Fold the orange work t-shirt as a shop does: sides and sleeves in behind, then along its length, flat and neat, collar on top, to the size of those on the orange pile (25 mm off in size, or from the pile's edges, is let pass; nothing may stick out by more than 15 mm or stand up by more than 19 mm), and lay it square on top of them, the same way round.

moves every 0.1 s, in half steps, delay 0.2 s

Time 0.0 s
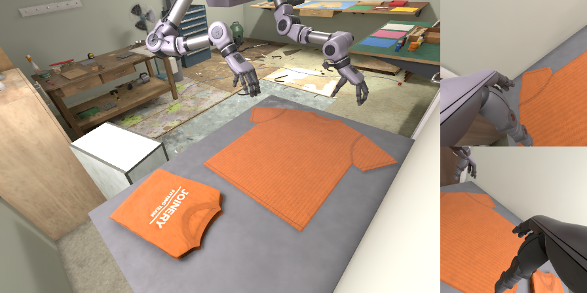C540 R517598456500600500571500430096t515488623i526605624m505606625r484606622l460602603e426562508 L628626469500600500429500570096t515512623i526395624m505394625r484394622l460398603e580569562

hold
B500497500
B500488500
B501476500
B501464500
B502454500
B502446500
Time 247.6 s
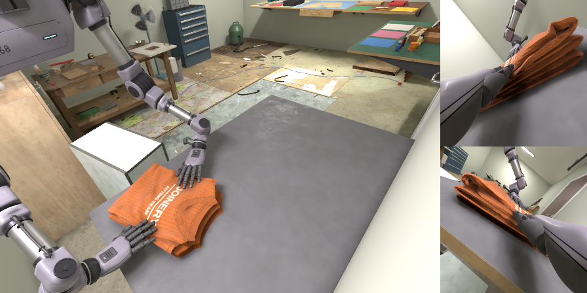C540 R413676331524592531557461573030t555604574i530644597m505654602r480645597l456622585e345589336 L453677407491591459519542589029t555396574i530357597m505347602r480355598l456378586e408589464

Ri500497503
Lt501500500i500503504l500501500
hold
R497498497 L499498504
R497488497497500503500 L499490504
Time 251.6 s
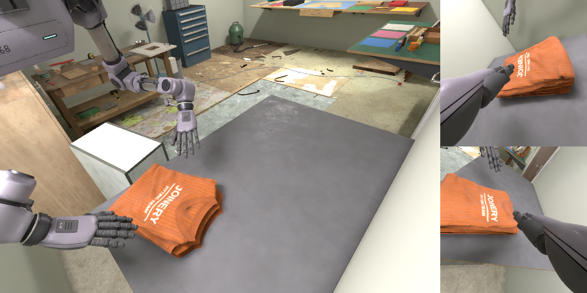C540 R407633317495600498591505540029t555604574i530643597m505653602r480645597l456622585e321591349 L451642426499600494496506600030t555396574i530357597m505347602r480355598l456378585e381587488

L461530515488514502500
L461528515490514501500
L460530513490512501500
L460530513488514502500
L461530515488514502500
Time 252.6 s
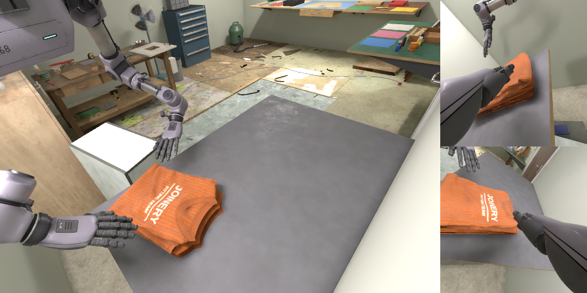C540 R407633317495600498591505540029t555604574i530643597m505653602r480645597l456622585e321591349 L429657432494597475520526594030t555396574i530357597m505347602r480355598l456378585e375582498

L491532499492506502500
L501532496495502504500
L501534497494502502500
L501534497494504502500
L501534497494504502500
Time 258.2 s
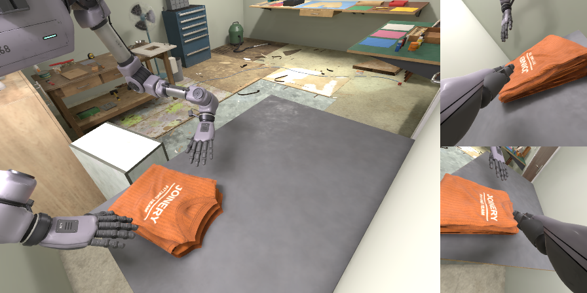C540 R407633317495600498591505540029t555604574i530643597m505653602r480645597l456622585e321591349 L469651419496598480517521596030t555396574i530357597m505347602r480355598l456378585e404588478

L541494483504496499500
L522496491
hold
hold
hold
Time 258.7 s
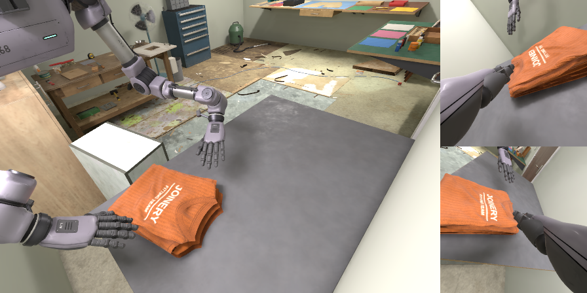C540 R407633317495600498591505540029t555604574i530643597m505653602r480645597l456622585e321591349 L478650415497598482514518597030t555396574i530357597m505347602r480355598l456378585e412588471

Li499504505m500508508r501506506l501505506
Li500503504m500510510r501509509l501506506
Li500503504m500510509r501509509
Li500504504m500511508r501510508l501504504
Li499504504m500511508r501510508l501503503
Li499505505m500511507r501511507l501503503
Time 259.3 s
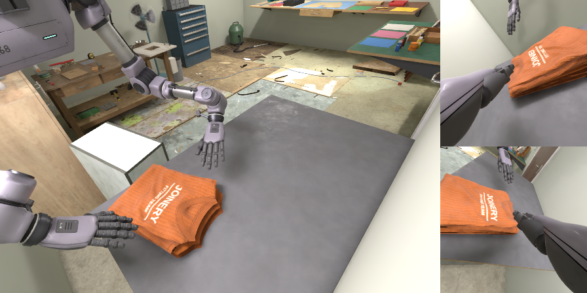C540 R407633317495600498591505540029t555604574i530643597m505653602r480645597l456622585e321591349 L478650415498598482514518597023t555396574i530360601m505356612r481363606l457383591e412588471

Li500504504m500512507r501511507l501503503
Li500504504m500512506r501511506l501503503
Li499505504m500510504r501512505l501503503
Li499506505m500507502l501505504
Li499505504m500505501r501507502l501506504
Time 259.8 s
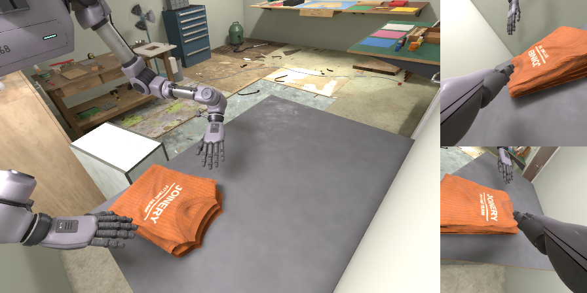C540 R407633317495600498591505540029t555604574i530643597m505653602r480645597l456622585e321591349 L478650415498598482514518597011t555396574i529366608m505375623r483380618l458388596e412588471

Li499504503m500505501r501506501l501506504
L502502499i499507505m500505501l501505503
L505510496i499506504m500504500l501504502
L511518494500502500500i499506504m500504500l501503502
L512524492i499507504m500504500l501503502
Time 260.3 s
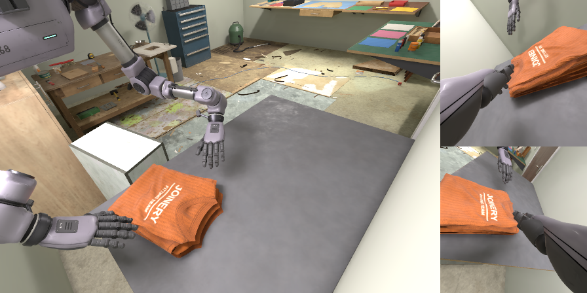C540 R407633317495600498591505540029t555604574i530643597m505653602r480645597l456622585e321591349 L478650415498598482514518597001t555396574i528375614m505385626r484393621l460396602e412588471

L514524491500502500500i499507504m500504500
L512524492i499507504m500504500l500499500
L512522492502502499500i499507503m500503500
L512522492502504499500i499507503
L510522493i499505502
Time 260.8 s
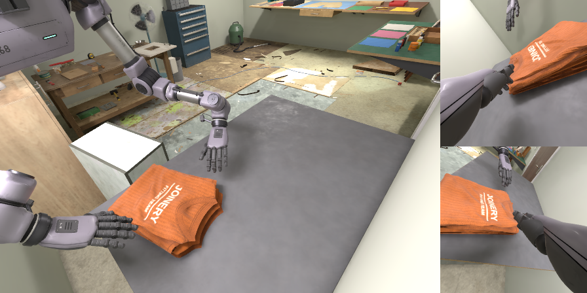C540 R407633317495600498591505540029t555604574i530643597m505653602r480645597l456622585e321591349 L481656413497598482515518597000t555396574i527386621m505392626r484394621l461400604e417587466

L506522494499502498500i499505502
L502520493i500503501
L500518492500502500500
L500518492
L500512492500502500500i500501501
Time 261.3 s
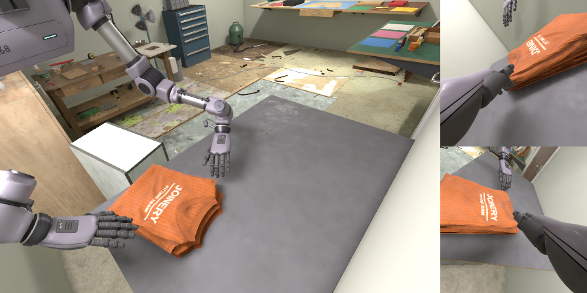C540 R407633317495600498591505540029t555604574i530643597m505653602r480645597l456622585e321591349 L483662411497598483518518597000t555396574i526395624m505393626r484394621l461399604e422585459

L496504493500502500500
L496500493500502500500i500499500
L495500491500502500500
L496500489500502500500
L496498489
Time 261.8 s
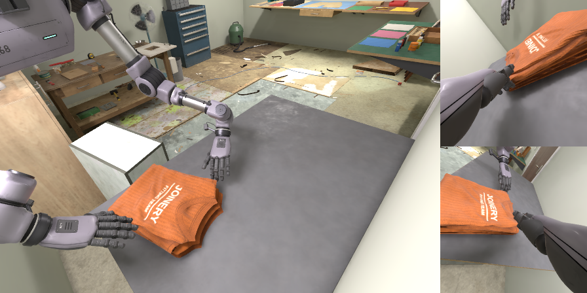C540 R407633317495600498591505540029t555604574i530643597m505653602r480645597l456622585e321591349 L483664409497598483520518596000t555396574i526396625m505393626r484394621l461399604e423584457

L497498490500502500500
L496500493
L496500493500502500500
L495500491
L496500489
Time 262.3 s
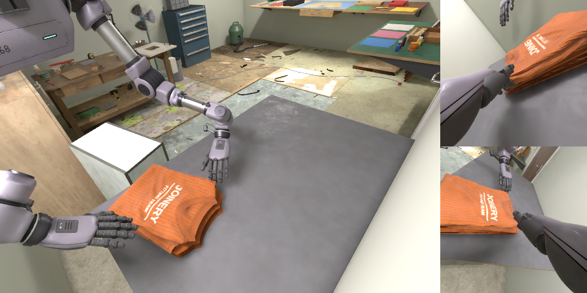C540 R407633317495600498591505540029t555604574i530643597m505653602r480645597l456622585e321591349 L482664406496598483521518596000t555396574i526394624m505393626r484394621l461399604e423585455

L497500490500502500500
L498500494
hold
hold
hold
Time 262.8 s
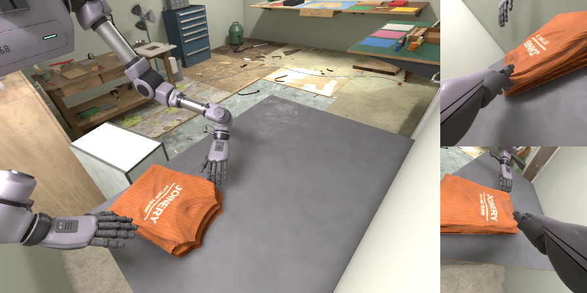C540 R407633317495600498591505540029t555604574i530643597m505653602r480645597l456622585e321591349 L481664404496598483523518596000t555396574i526394624m505393626r484394621l461399604e423585454

R487512512503494497500 L501498504
R472524524506490492500 L502498508500498500500
R463530530506488492500 L501498510
R463530530506486492500 L501498510500498500500
R467528529508486491500 L505498509
R465530528508486491500 L506498511500498500500
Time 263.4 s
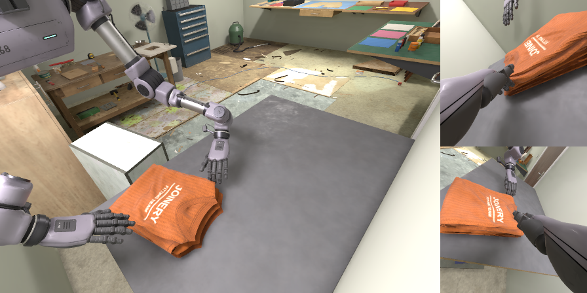C540 R402637321499600501589501546029t555604574i530643597m505653602r480645597l456622585e314589349 L481664405496598483522518596000t555396574i526394624m505393626r484394621l461399604e423585455

R465530528507486489500 L504498511
R467530529507488489500 L504498511500498500500
R467530529506488492500 L503500510
R465530530506486492500 L503500510500498500500
R465530530508486491500 L503498510
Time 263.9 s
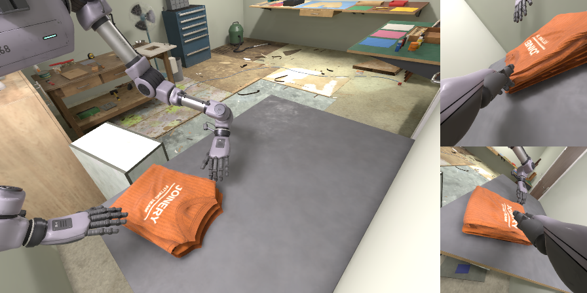C540 R393645329507599507582490557029t555604574i530643597m505653602r480645597l456622585e303586349 L482663408497598483520518596000t555396574i526394624m505393626r484394621l461399604e423585457

R465530528508486491500 L503496510500498500500
R465530528508486491500 L499486509502496499500
R465530530508486491500 L497476511502494499500
R465530530508486491500 L493472513504494499500
R467530529506486492500 L493472513504494499500
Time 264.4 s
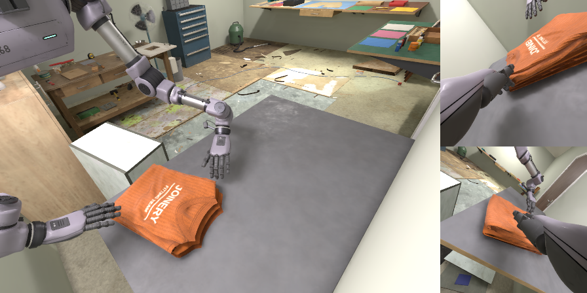C540 R384653338514598516572479566029t555604574i530643597m505653602r480645597l456622585e296582349 L483661411497599483518517597000t555396574i526394624m505393626r484394621l461399604e420586461

R467530527506488492500 L493472511504494501500
R469528527508488491500 L493472511503496501500
R481532519506490494500 L495470510502496499500
R496532508505494496500 L493472511504494499500
R503534501505496496500 L491476511504492501500
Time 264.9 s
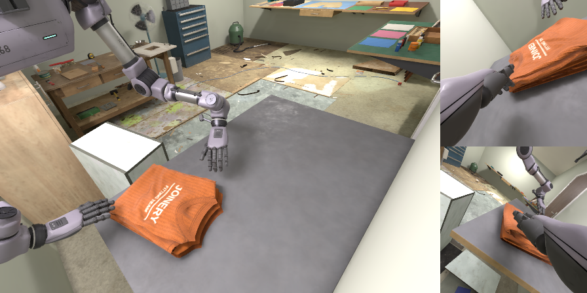C540 R375661345520595523562469573029t555604574i530643597m505653602r480645597l456622585e295582350 L481654414498599486513514598000t555396574i526394624m505393626r484394621l461399604e414588467

R502534499505498496500 L484480509504492501500
R503534501505498496500 L479482507504492501500
R503532501505498496500 L481482506506492500500
R502526499503498497500 L481482506506492500500
R498516501 L481482506504492501500
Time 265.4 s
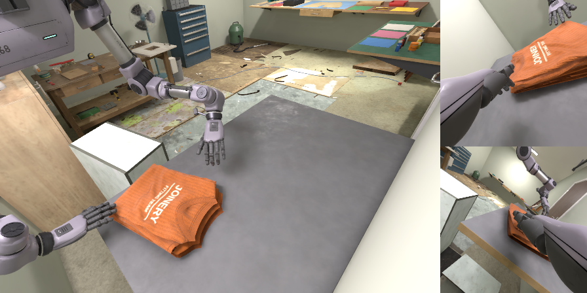C540 R376670346522593528558464573029t555604574i530643597m505653602r480645597l456622585e302585348 L477648417499600490506510599000t555396574i526394624m505393626r484394621l461399604e407589472

R496512501 L482482508504492501500
R499512503500500500500 L482482508504490501500
R498512501 L483482507504492501500
R498512501 L480482509506492500500
R498512501500500500500 L482482508506492500500
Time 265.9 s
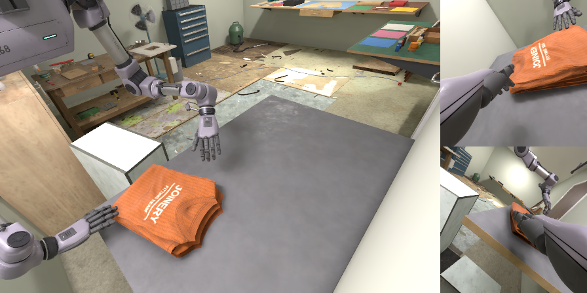C540 R375674346523593530557462573029t555604574i530643597m505654602r480645597l456622585e304586348 L473643418500600495499505600000t555396574i526394624m505393626r484394621l461399604e401590474

R499512503m500499501 L481482506504492501500
R497514503500500500500 L482482508504492501500
R497514503m500497503 L482484508506492500500
Ri500499501 L482484508506492500500
R499506503499498503500m500495506r500498502 L482482508504492501500
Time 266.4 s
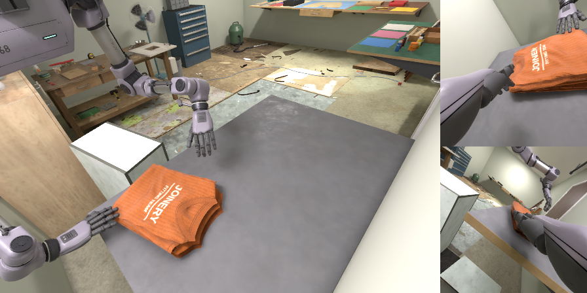C540 R375677347525592531557461572031t555604574i530644596m505656598r480646596l456622585e307587347 L468638421500600500490500600000t555396574i526394624m505393626r484394621l461399604e393590476

Rm500494507r500497503 L482482508504490501500
Ri500499502 L482482508506492500500
Rm500493508r500497503 L487490504504496501500
L497496503
Ri500499501m500492509r500497503
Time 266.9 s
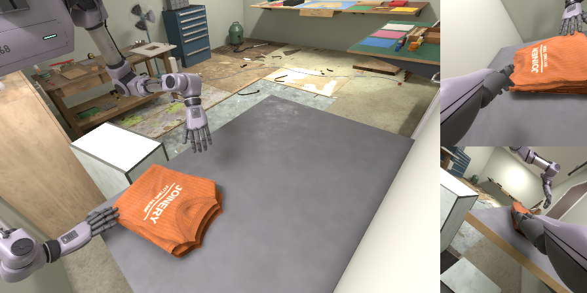C540 R375677347525591532557460572031t555604574i530644597m505656599r480645596l456622585e307587347 L463633423500600505483495598000t555396574i526394624m505393626r484394621l461399604e388590476

R496506501i500499501
R496504501m500492509r500498504
R496494501m500492509
R496482501i500499500m500492509
R496474501m500492508
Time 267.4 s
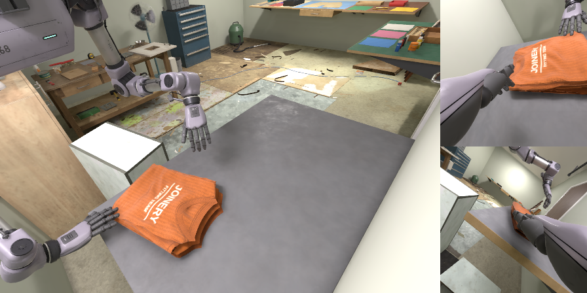C540 R375677347525591532557459572030t555604574i530643597m505655600r480645597l456622585e306587347 L463633423499600505483495598000t555396574i526394624m505393626r484394621l461399604e388590476

R497470499i500501499m500495505r500499500
R499470498496500501500m500498502r500501498
R499470498m500502498r500502497
R500470500m500505494
R501470497499500503500m500506494
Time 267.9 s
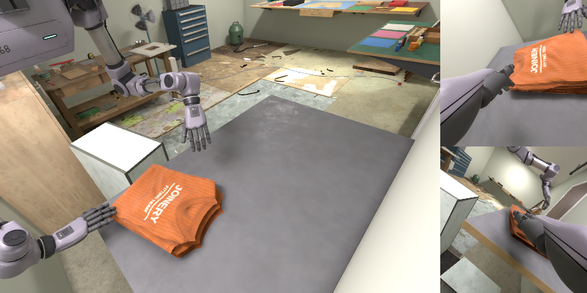C540 R375670347524592530557462573026t555604574i530644597m505647609r480643600l456622585e301585348 L463633423499600505483495598000t555396574i526394624m505393626r484394621l461399604e388590476

R513468488495506506500
R523468480494510508500
R530470474494512508500
R533470473492514509500
R531470473492514509500
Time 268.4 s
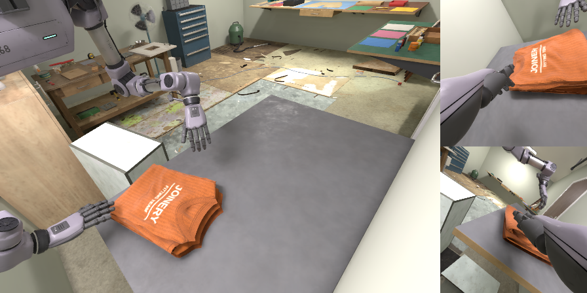C540 R378661344521594526562467571030t555604574i530643597m505653602r480644598l456622585e297582347 L463633423499600505483495598000t555396574i526394624m505393626r484394621l461399604e388590476

R531468473492514509500
R531470473492512509500
R531470473492512509500
R532470475492512509500 L500500500
R531470473492514509500
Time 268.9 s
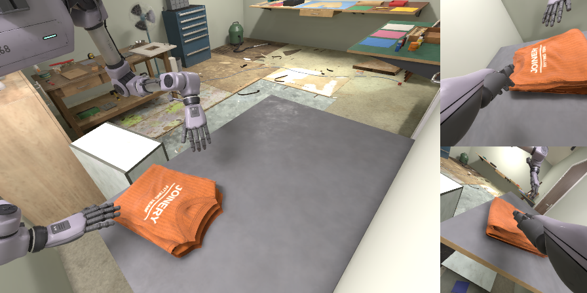C540 R386653336515597517573477565030t555604574i530643597m505653602r480644598l456622585e299583347 L463633423499600505483495598000t555396574i526394624m505393626r484394621l461399604e388590476

R531470473492514509500
R530470474493512511500
R530470474493512511500
R531470473492514509500
R531470473492514509500
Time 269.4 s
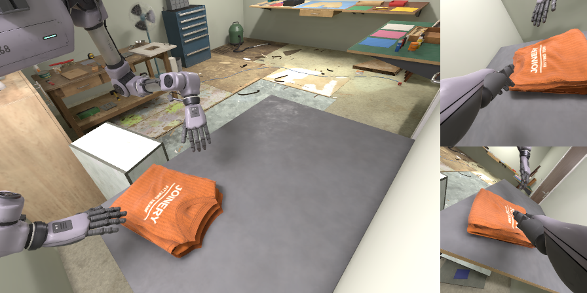C540 R393646329509599510581487558030t555604574i530643597m505653602r480644598l456622585e303585348 L463633423499600505483495598000t555396574i526394624m505393626r484394621l461399604e388590476

R531470473492512509500
R533468473492512509500
R531470473492512509500
R530470474493512511500
R528472476492512509500
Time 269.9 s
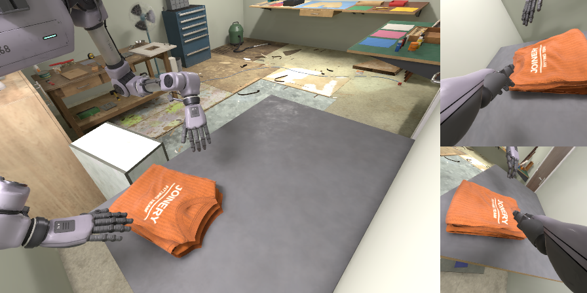C540 R402637321500600502588499547030t555604574i530643597m505653602r480644598l456622585e315589349 L463633423499600505483495598000t555396574i526394624m505393626r484394621l461399604e388590476

R520482485495508506500
hold
hold
hold
Ri499494507m500495505r501494507l501496504
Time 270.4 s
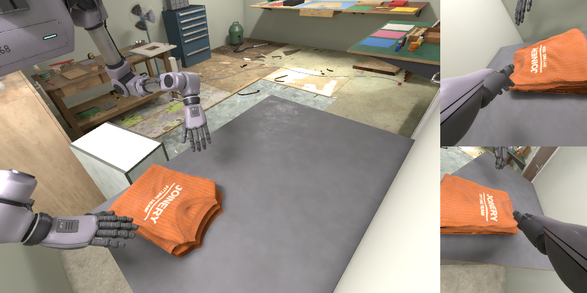C540 R407633317495600498591506540030t555604574i530643597m505653602r480644598l456622585e322591349 L463633423499600505483495598000t555396574i526394624m505393626r484394621l461399604e388590476

Ri499495506m500490510r501491509l501497503
Rm500490510r501491509l501497503
Ri499495505m500490509r501490508l501497503
Ri499494506m500489508r501490508l501497503
Ri499494506m500489508r501489507l501497503
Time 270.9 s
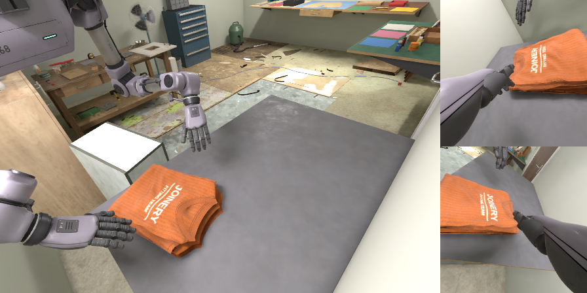C540 R407633317495600498591506540021t555604574i530638604m505642613r481634608l457618589e322591349 L463633423499600505483495598000t555396574i526394624m505393626r484394621l461399604e388590476

Ri499494505m500488507r501489507l501497503
Ri499494505m500490505r501489506l501497503
Ri499495504r501488505l501497503
Ri499495504m500495502r501491504l501497503
Ri499493505m500495502r501493502l501497503
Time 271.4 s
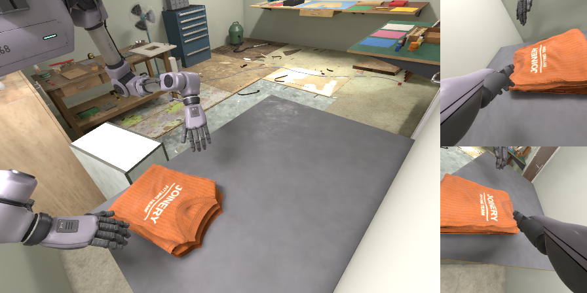C540 R407633317495600498591506540008t555604574i528628612m505626623r483618619l458614594e322591349 L463633423499600505483495598000t555396574i526394624m505393626r484394621l461399604e388590476

Ri499493505m500495501r501495501l501497503
R502502499i499493504m500496501l501497503 L502502499
R511510494501496497500i499492504m500497500r500498500l501497503 L511510494498504501500
R522520491503492495500i499491504m500496500l501497503 L520520490496508499500
R528522489503490495500i499491504m500496500l501496503 L525524486494510500500
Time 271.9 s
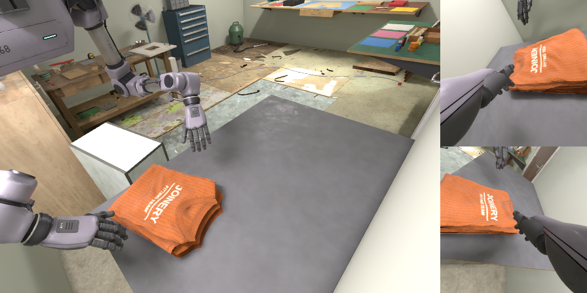C540 R408634317495600498591505541000t555604574i527614621m505618625r484607622l459609599e322591349 L463634423499600505484495599000t555396574i526394624m505393626r484394621l461399604e389590476

R529524491503488495500m500496500l501495503 L526524488494510500500
R527524492503488495500m500495500 L526524488496512499500
R526524490503490495500m500495500 L526524488496512499500
R526524490503490495500m500495500l500498501 L525524486494510500500
R528524489503490495500m500496500 L526524488494510500500
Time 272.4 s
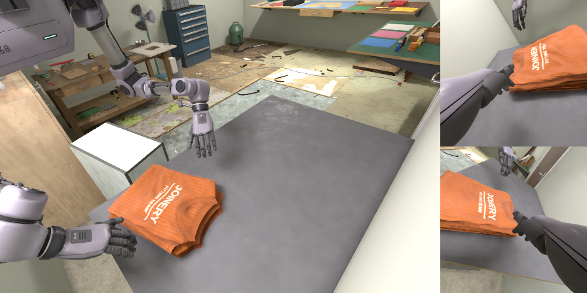C540 R415640314500600501586500550000t555604574i526605625m505611625r484606621l460602603e330591345 L470641419499600500494500600000t555396574i526394624m505393626r484394621l461399604e397591473

R528524489503490495500l500498501 L526524488494510500500
R526524490503490495500 L526522488496510499500
R526526490503490497500l500499501 L526524488496510499500
R528524489503490495500 L526524488494510500500
R528524489503490495500l500501500 L526524488494510500500
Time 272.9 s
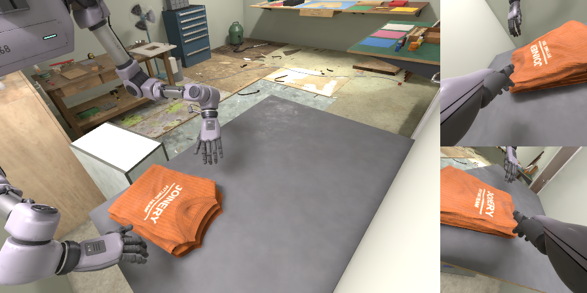C540 R422646312503600503582495558000t555604574i526605625m505607625r484606621l461600604e337590341 L476646416499600496502505600000t555396574i526394624m505393626r484394621l461399604e404590469

R527524492503490495500l500502499 L526524488496510499500
R526524490503488495500 L525524486496510499500
R526524490503488495500 L524524488496510499500
R517522495501492497500 L514524491496510499500
R509522501500494500500 L506522494497508499500
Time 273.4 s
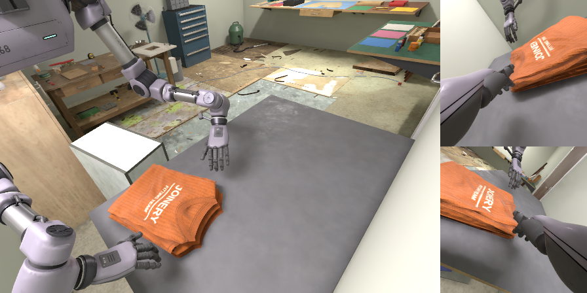C540 R430653309507599507574490566000t555604574i526605625m505607625r484606621l460602603e349588335 L483654412499600490513510599000t555396574i526394624m505393626r484394621l461399604e416587463

R506522505500494500500 L500522494500506500500
R506524505500494500500 L500522494500506500500
R507522502500494500500 L502522493500506500500
R507522502500494500500 L503522495500506500500
R507522502500494500500 L502522493500506500500
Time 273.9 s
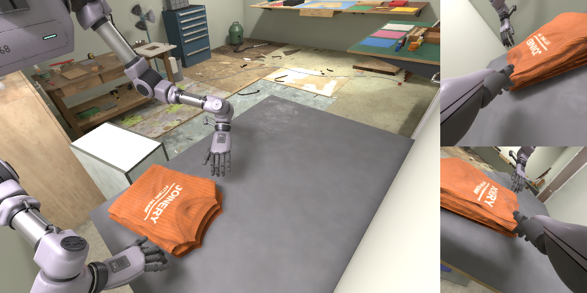C540 R432659310507599507571490570000t555604574i526605625m505607625r484606621l460602603e354586335 L484659410498599489519511598000t555396574i526394624m505393626r484394621l461399604e420586459

R507520502500494500500 L502520493
R506512506 L500512494500504500500
R505504509 L496504493
R506502511498498501500 L495500491
R505500509 L495500491500502500500
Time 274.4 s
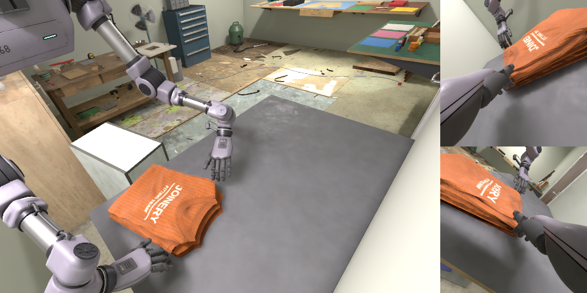C540 R434663311507599508568489573000t555604574i526605625m505607625r484606621l460602603e360584333 L485663409498599489523511597000t555396574i526394624m505393626r484394621l461399604e424584455

R507498508500498500500 L497500490
R505500509 L497500490
R505500509500498500500 L495500491500502500500
R505500509 L496498493
R507498510500498500500 L498498492500502500500
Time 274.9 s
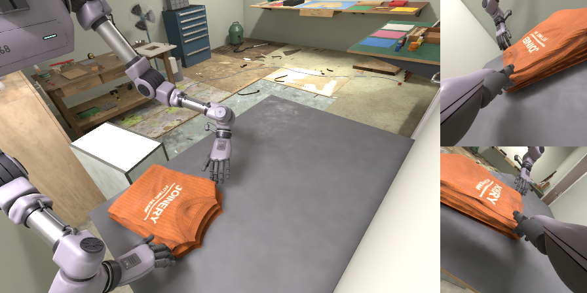C540 R435663313507599508567490574000t555604574i526605625m505607625r484606621l460602603e361585335 L483664406497599489524511596000t555396574i526394624m505393626r484394621l461399604e424584453

R507500510 L497500490
R507500510500498500500 L497500490500502500500
R507500508 L495500491
R507498508500498500500 L495500491500502500500
R505500509 L495500491
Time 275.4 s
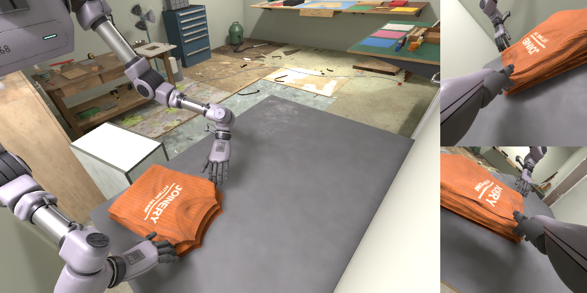C540 R437663316506600508565490575000t555604574i526605625m505607625r484606621l460602603e363585337 L483663404497599489526511596000t555396574i526394624m505393626r484394621l461399604e424584451

R505500509500498500500 L497500490500502500500
R505500509 L498500492
L498500494
R503500503
R501500502
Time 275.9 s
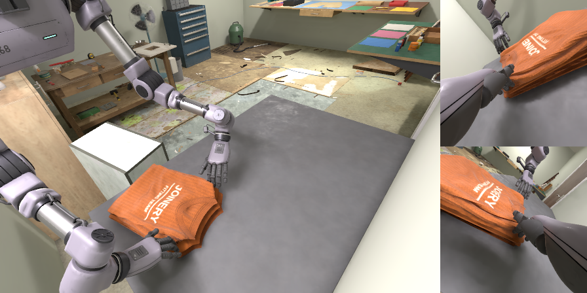C540 R438663318506600508564490576000t555604574i526605625m505607625r484606621l460602603e364585338 L482663402497599489527511596000t555396574i526394624m505393626r484394621l461399604e423584450

hold
hold
hold
R496500495 L502500506
R493498490 L504498511
R489498487500502500500 L504498513502498499500
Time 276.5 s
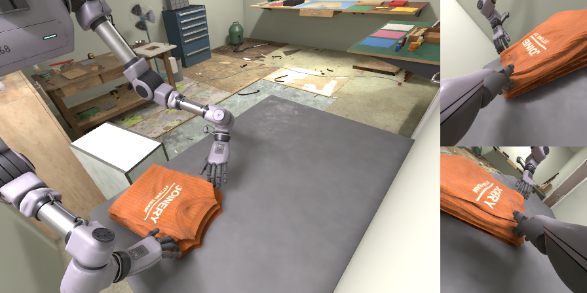C540 R438663318506599508564490576000t555604574i526605625m505607625r484606621l460602603e364585338 L482663402497599489527511596000t555396574i526394624m505393626r484394621l461399604e423584450

R489498487 L504498513
R489500487500502500500 L504500513500498500500
R491500486500502500500 L506498513500498500500
R492498488500504500500 L506498513500496500500
R490498488 L504498513
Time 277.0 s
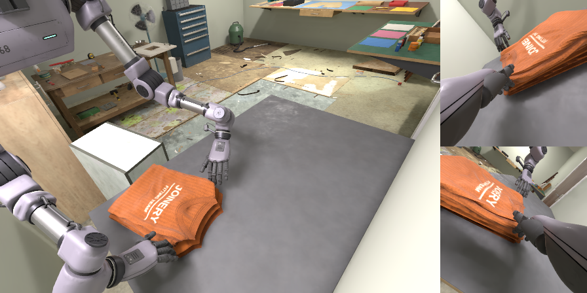C540 R436663315507599508565490575000t555604574i526605625m505607625r484606621l460602603e362585336 L483663405497599490526511596000t555396574i526394624m505393626r484394621l461399604e423584452

R490500488500502500500 L504500513500498500500
R491498486500502500500 L504500513500498500500
R491498486500502500500 L504498511500498500500
R490498488500502500500 L504498511500498500500
R494500494
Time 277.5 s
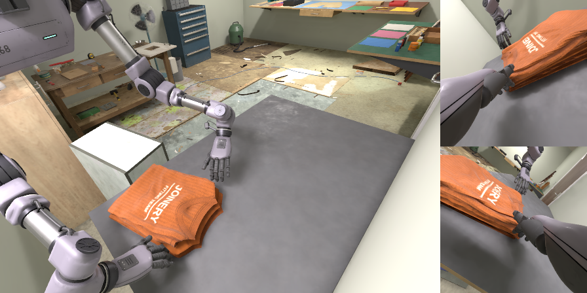C540 R434662311507599507567490573000t555604574i526605625m505607625r484606621l460602603e359585334 L484663409498599490523511597000t555396574i526394624m505393626r484394621l461399604e423584455

L503500503
hold
hold
R497486497500506500500 L501486504500494500500
R493472492500512500500 L502472506500488500500
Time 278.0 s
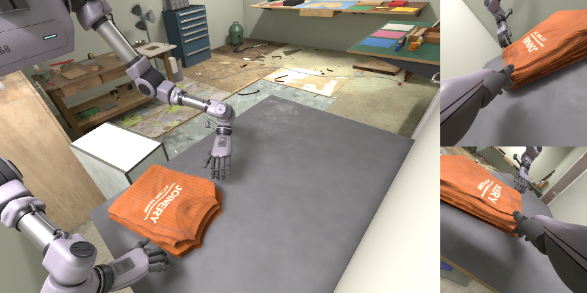C540 R433662310507599507568490573000t555604574i526605625m505607625r484606621l460602603e358585334 L485662410498599490523511597000t555396574i526394624m505393626r484394621l461399604e424584456

R489466491500514500500 L500466508500486500500
R491466492500514500500 L500468508500486500500
R493466492500514500500 L502468508500486500500
R493468492500516500500 L504468507500484500500
R500474494501520502500 L504472499501480502500
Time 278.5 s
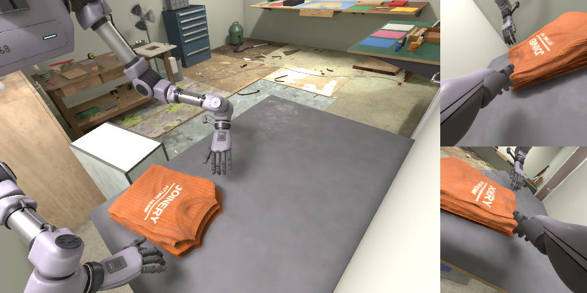C540 R431655308508600507574490566000t555604574i526605625m505607625r484606621l460602603e351587335 L485656411499599490514510599000t555396574i526394624m505393626r484394621l461399604e419586461

R510478499501524504500 L506478492501476504500
R515478502501526504500 L507478487503474503500
R515480502501526504500 L507480487503474503500
R513480502501526504500 L504480486503474503500
R515480502501526504500 L506480486503474503500
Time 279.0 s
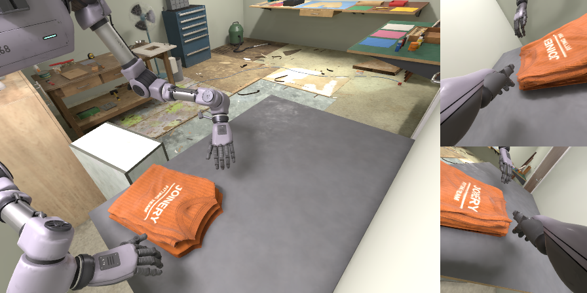C540 R432648307506600506587492548000t555604574i526605625m505607625r484606621l460602603e346589339 L487648410499600491492509599000t555396574i526394624m505393626r484394621l461399604e412588463

R515480500501526504500 L506480486503474503500
R513480500502526506500 L507480487503474503500
R513478502502526506500 L507478487503474503500
R513480502501526504500 L507480487503476503500
R515480502499526504500 L506480486503474503500
